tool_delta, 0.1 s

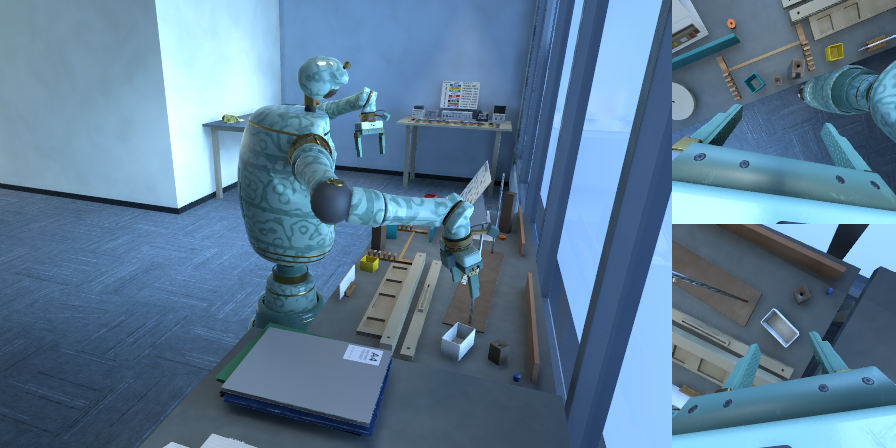R 330 531 1008, 28 95 14, 32 5 -94, 68. L 146 364 1805, 11 98 -16, -80 -1 -60, 110. Base. Camera 744, 1 35 94, 100 -2 0

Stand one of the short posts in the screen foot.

R512526547503516488493 L500500500 B500500500
